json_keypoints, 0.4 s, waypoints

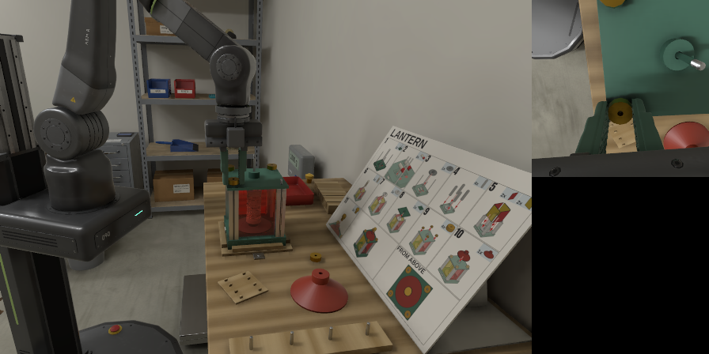R 465 -20 171, 0 0 -100, 90 44 0, 22. Base. Camera 688 -660 406, -22 92 -32, 97 24 3
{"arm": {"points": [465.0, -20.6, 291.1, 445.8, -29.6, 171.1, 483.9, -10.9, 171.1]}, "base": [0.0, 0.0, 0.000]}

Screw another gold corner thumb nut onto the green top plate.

{"arm": {"points": [464.8, -20.6, 289.1, 450.2, -13.4, 169.1, 479.8, -27.2, 169.1]}, "base": [-0.1, 0.0, 0.000]}
